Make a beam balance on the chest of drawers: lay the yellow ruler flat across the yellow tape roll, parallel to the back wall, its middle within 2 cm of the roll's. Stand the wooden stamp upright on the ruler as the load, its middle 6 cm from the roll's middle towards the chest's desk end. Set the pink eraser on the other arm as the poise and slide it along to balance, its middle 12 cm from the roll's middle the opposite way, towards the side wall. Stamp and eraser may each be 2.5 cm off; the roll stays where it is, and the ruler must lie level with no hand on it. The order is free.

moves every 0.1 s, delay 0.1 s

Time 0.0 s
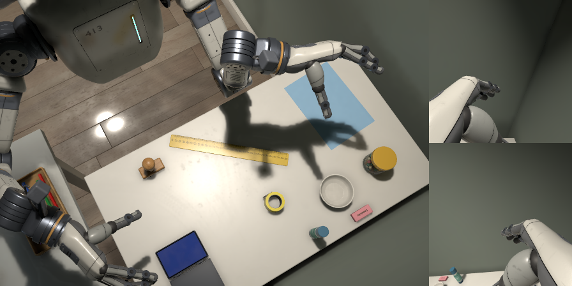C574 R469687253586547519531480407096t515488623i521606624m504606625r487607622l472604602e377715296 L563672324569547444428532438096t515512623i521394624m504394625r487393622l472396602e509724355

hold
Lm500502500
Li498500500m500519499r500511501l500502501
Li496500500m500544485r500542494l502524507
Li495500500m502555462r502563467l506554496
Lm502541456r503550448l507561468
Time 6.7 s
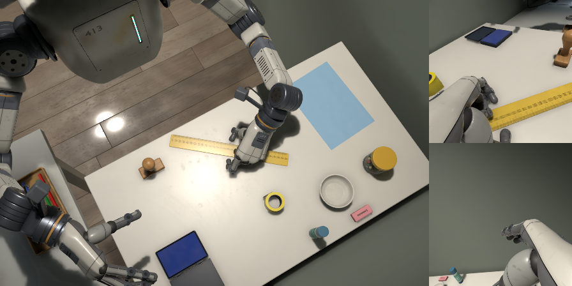C574 R469687253586547519531480407096t515488623i521606624m504606625r487607622l472604602e377715296 L510754315451587506513500599029t517484607i516423607m506456575r490460566l479461559e518729397

Lt500495499i500505500
Li501505500
L500501501t501498500i501505500
Li500505500
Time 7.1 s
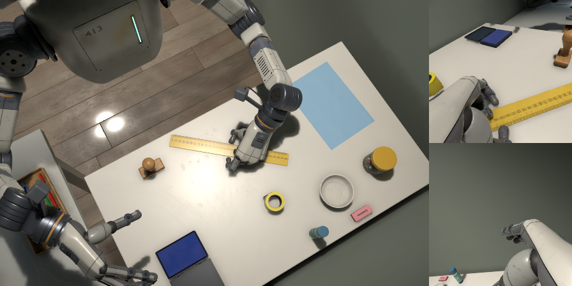C574 R469687253586547519531480407096t515488623i521606624m504606625r487607622l472604602e377715296 L510755315451587506513500599021t517478606i517429607m506456575r490460566l479461559e518729397

Lt500497500i500505500
Lt500497500i500505500
Lt499500500i500501500
Lt500497498i501504498m500500498r500500498l500500499
Lt500494498i501506497m500500497r500500497l500500497
Lm500500497r500500497l501500497
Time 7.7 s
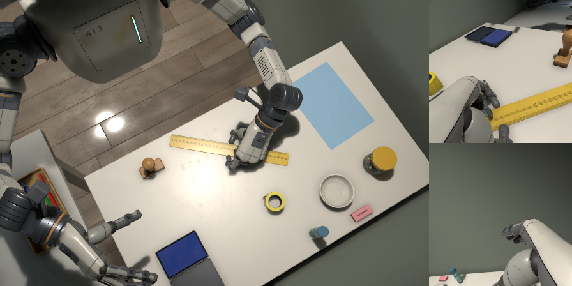C574 R469687253586547519531480407096t515488623i521606624m504606625r487607622l472604602e377715296 L510755315451587506513500599018t517477607i517432608m506456573r490460565l479461559e518729397

L500500500m500500497r500500497
L500495500t500494498i501507497m500500497r500500497l501499498
L500487500t500495498m500500497l500500498
L501473499t500498498i501504498m500500497r500500497l500500498
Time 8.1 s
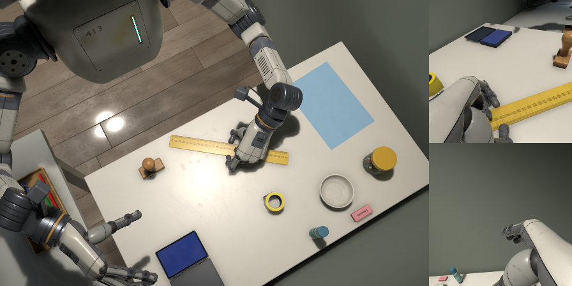C574 R469687253586547519531480407096t515488623i521606624m504606625r487607622l472604602e377715296 L510753316451587507513500599017t517476607i517432608m506456569r490460561l479460555e518729397

L503465497500498500500m500500497l500500498
L511468488500492500500i500503499m500500497r500499498
L519477478500486500500t499499499l500499499
L524488472500483500500r500498499
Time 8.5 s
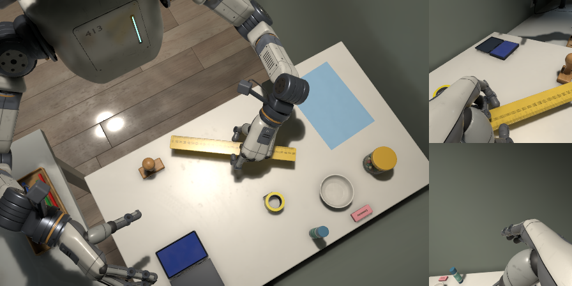C574 R469687253586547519531480407096t515488623i521606624m504606625r487607622l472604602e377715296 L513740312450587502505500600017t518476606i517432608m506456566r490460559l479460553e522726394

L524496472500482500500i501504498
L524499471499482500500
L523500471499482500500t500497499i501505498
L524501471499482499500m500499499r499499499l500499499e496501481
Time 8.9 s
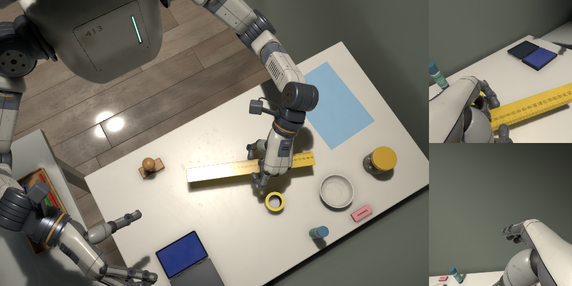C574 R469687253586547519531480407096t515488623i521606624m504606625r487607622l472604602e377715296 L524738299451586489479500598018t517477607i517432607m506456565r490458558l479460553e524725387

L523501472500482499500t500496498i501506498r499499498
L521503475500483499500t500495498m500499498l500499499
L519505478499486499500t500494497i501507497
L514507483499489500500l500500499
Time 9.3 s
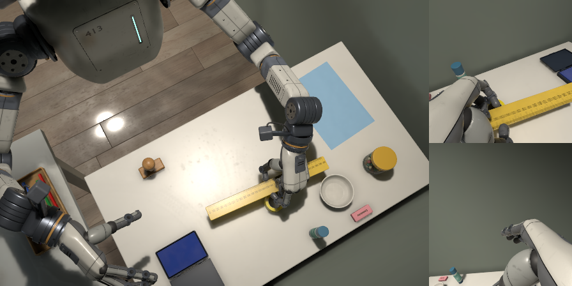C574 R469687253586547519531480407096t515488623i521606624m504606625r487607622l472604602e377715296 L534739288455587478455500589018t517476607i517432608m506455564r489457557l478458552e523725379

L510508488500492500500
L505506494t500496498i501507498
Lt499498499i500505499
Lt499499499i500504499m500500501l501500501
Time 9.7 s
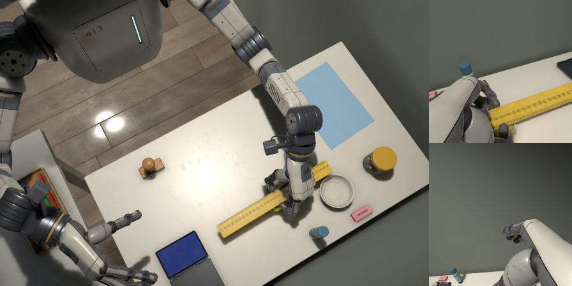C574 R469687253586547519531480407096t515488623i521606624m504606625r487607622l472604602e377715296 L538742283457586474447499585018t518476607i517432608m506455563r489457556l478458551e522725375

Lm500501502r500500501
L500501500r500501502l501501502
L499506500
L498511501
